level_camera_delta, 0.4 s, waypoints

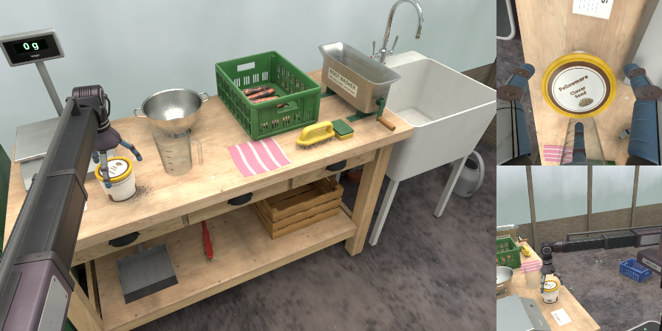R -449 727 851, 0 100 0, -4 0 100, 142, tips 0 -80 147, 69 40 147, -69 40 147. Camera 1720, -2 65 76, 100 3 0

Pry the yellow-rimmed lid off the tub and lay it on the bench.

R498501498501500500495t500506500i496497500m504498500
